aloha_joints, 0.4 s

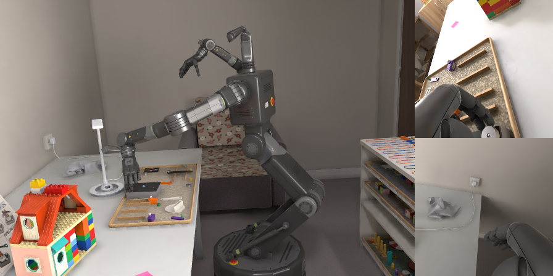R joints 105 61 -63 102 -82 83 -133, 461 -226 478, -5 41 -91, 99 12 0, 96, tips 15 -12 123, 21 106 124, 4 106 125, -13 107 122, -28 104 102. L joints 65 64 -79 71 59 -98 137, 409 576 56, 1 -3 -100, 61 -79 4, 23, tips 15 -22 124, 24 -58 126, 6 -62 125, -10 -40 66, -22 -40 59. Torso joints 283. Base. Camera -648 1993 696, 41 -88 -24, -91 -40 -7
[1.127, 1.109, -1.378, 1.241, 1.029, -1.716, 2.390, 0.24, 0.015, -0.022, 0.124, 0.024, -0.058, 0.126, 0.006, -0.062, 0.125, -0.010, -0.040, 0.066, -0.022, -0.040, 0.059, 1.840, 1.063, -1.097, 1.783, -1.427, 1.448, -2.316, 1.00, 0.015, -0.012, 0.123, 0.021, 0.106, 0.124, 0.004, 0.106, 0.125, -0.013, 0.107, 0.122, -0.028, 0.104, 0.102, 0.283, 0.000, 0.000, 0.000]

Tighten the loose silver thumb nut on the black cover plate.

[1.127, 1.109, -1.378, 1.241, 1.030, -1.715, 2.390, 0.04, 0.015, -0.032, 0.123, 0.023, -0.054, 0.124, 0.006, -0.058, 0.124, -0.010, -0.040, 0.063, -0.021, -0.040, 0.056, 1.840, 1.063, -1.097, 1.783, -1.427, 1.448, -2.316, 1.00, 0.015, -0.012, 0.123, 0.021, 0.106, 0.124, 0.004, 0.106, 0.125, -0.013, 0.107, 0.122, -0.028, 0.104, 0.102, 0.283, 0.000, 0.000, 0.000]
